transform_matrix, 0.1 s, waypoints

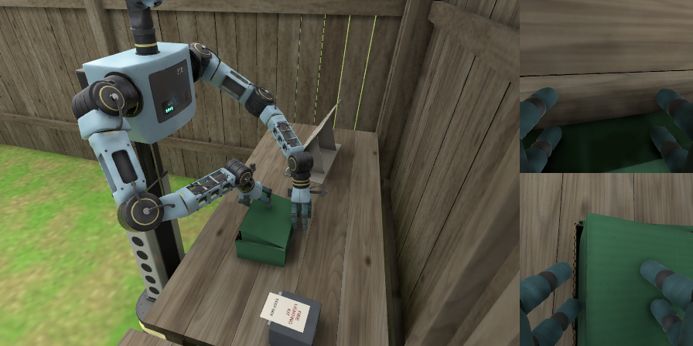R 368 44 117, 11 51 -85, 99 5 15, 55, tips 18 -36 131, 19 36 131, -19 48 129, -19 -31 131. L 537 54 60, 15 -25 -96, 2 -97 25, 80, tips 18 48 131, 19 -48 131, -19 -48 131, -19 48 131. Base. Camera 653 -755 808, -27 79 -56, 95 32 -1
right matrix: -0.124 0.987 0.106 0.368 0.859 0.053 0.510 0.044 0.497 0.155 -0.854 0.117; gripper: 0.055; thumb: 0.018 -0.036 0.131; index: 0.019 0.036 0.131; middle: -0.019 0.048 0.129; ring: -0.019 -0.031 0.131
left matrix: 0.989 0.018 0.150 0.537 0.055 -0.967 -0.249 0.054 0.140 0.254 -0.957 0.060; gripper: 0.080; thumb: 0.018 0.048 0.131; index: 0.019 -0.048 0.131; middle: -0.019 -0.048 0.131; ring: -0.019 0.048 0.131
base: 0.000 0.000 0.000

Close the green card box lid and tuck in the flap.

right matrix: -0.049 0.999 -0.023 0.363 0.863 0.054 0.502 0.043 0.503 0.005 -0.864 0.095; gripper: 0.056; index: 0.019 0.037 0.131; middle: -0.019 0.031 0.131; ring: -0.019 -0.034 0.131
left matrix: 0.989 0.018 0.149 0.537 0.055 -0.967 -0.249 0.054 0.140 0.254 -0.957 0.059; gripper: 0.082; thumb: 0.018 0.049 0.131; index: 0.019 -0.049 0.131; ring: -0.019 0.049 0.131
base: 0.000 -0.001 0.001
